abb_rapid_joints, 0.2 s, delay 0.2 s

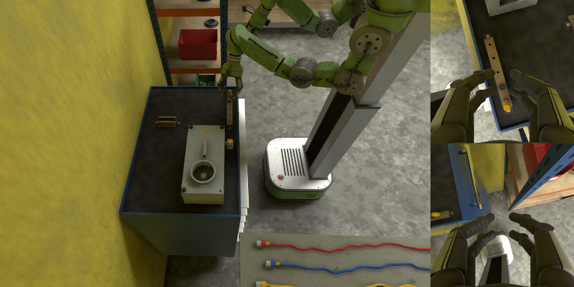R joints -6 -56 94 91 122 135 -127, 431 -197 182, 39 -9 -91, -21 -98 1, 24, tips 18 -20 147, 18 20 147, -18 20 146, -18 -20 147. L joints -27 -2 64 49 92 148 -62, 521 87 83, 13 41 -90, 95 -31 -1, 25, tips 18 21 147, 18 -20 147, -18 -21 146, -18 21 147. Torso joints 824. Base. Camera 542 920 926, 4 -55 -83, -100 -2 -3
T_ROB_R: MoveAbsJ [-5.6,-56.2,94.1,91.5,121.6,135.4,-126.8], vmax, fine, tool0;
T_ROB_R: g_MoveTo 23.9;
T_ROB_R: Set_thumb [18.2,-20.1,146.8];
T_ROB_R: Set_index [18.4,19.8,146.9];
T_ROB_R: Set_middle [-18.4,20.1,146.5];
T_ROB_R: Set_ring [-18.4,-19.7,146.8];
T_ROB_L: MoveAbsJ [-27.5,-1.7,63.9,48.7,92.3,148.3,-61.7], vmax, fine, tool0;
T_ROB_L: g_MoveTo 25.2;
T_ROB_L: Set_thumb [18.4,20.7,146.7];
T_ROB_L: Set_index [18.4,-20.4,146.8];
T_ROB_L: Set_middle [-18.4,-20.6,146.5];
T_ROB_L: Set_ring [-18.4,20.6,146.7];
Set_torso [824.2];
Set_base [0.0,0.0,0.0];

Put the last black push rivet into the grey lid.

T_ROB_R: g_MoveTo 23.3;
T_ROB_R: Set_index [18.4,19.7,146.9];
T_ROB_R: Set_middle [-18.4,19.6,146.7];
T_ROB_R: Set_ring [-18.4,-19.6,146.8];
T_ROB_L: MoveAbsJ [-27.6,-1.1,60.8,50.0,94.3,146.5,-59.1], vmax, fine, tool0;
T_ROB_L: g_MoveTo 25.5;
T_ROB_L: Set_index [18.4,-20.5,147.1];
T_ROB_L: Set_middle [-18.4,-21.0,146.5];
T_ROB_L: Set_ring [-18.4,20.3,146.5];
Set_base [-0.1,-0.2,0.0];
